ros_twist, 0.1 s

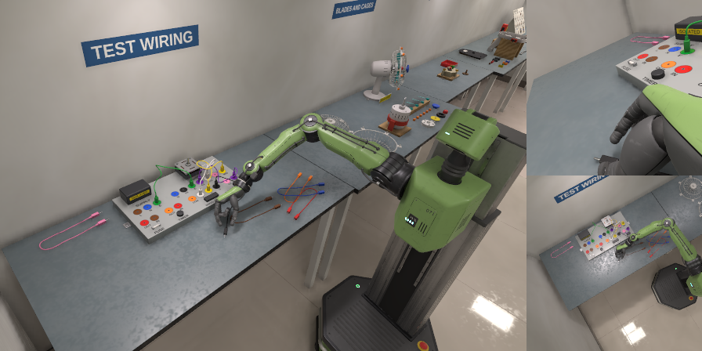R 523 -472 36, 40 67 -63, 84 -55 -4, 15, tips 15 26 124, 15 67 125, 7 44 75, -10 40 66. Base. Camera 1034 284 957, -53 -60 -61, -79 61 9

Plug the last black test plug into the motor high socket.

twist: {linear: {x: 0.012, y: 0.020, z: -0.045}, angular: {x: -0.19, y: 0.09, z: -0.30}}
gripper: {position: 0.015}
thumb: {thumb_x: 0.000, thumb_y: 0.000, thumb_z: 0.000}
index: {index_x: 0.000, index_y: 0.000, index_z: 0.000}
middle: {middle_x: 0.000, middle_y: 0.000, middle_z: 0.000}
ring: {ring_x: 0.000, ring_y: 0.000, ring_z: 0.000}
cmd_vel: {linear: {x: 0.000, y: 0.000}, angular: {z: 0.00}}
